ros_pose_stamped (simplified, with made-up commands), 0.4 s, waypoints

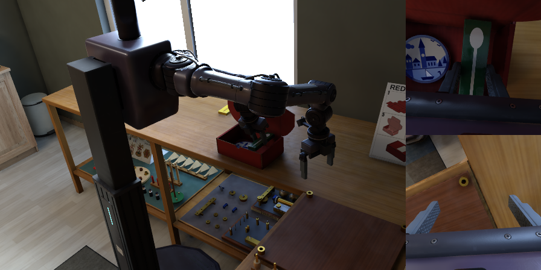R 412 -496 911, 0 0 -100, 99 -17 0, 110. L 486 -168 866, 33 -3 -94, 11 -99 7, 39. Base. Camera -544 -1140 1723, 53 69 -49, 75 -65 -12
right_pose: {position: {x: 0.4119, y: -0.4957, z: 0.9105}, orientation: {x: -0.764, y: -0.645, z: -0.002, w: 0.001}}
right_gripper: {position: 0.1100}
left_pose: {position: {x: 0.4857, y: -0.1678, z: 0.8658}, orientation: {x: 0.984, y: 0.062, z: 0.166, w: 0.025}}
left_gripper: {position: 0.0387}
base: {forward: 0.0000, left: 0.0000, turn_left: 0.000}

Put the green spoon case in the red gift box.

right_pose: {position: {x: 0.4121, y: -0.4949, z: 0.9111}, orientation: {x: -0.764, y: -0.645, z: -0.002, w: 0.001}}
left_pose: {position: {x: 0.4896, y: -0.1661, z: 0.8097}, orientation: {x: 0.984, y: 0.062, z: 0.167, w: 0.028}}
left_gripper: {position: 0.0342}
base: {forward: 0.0002, left: -0.0007, turn_left: 0.000}
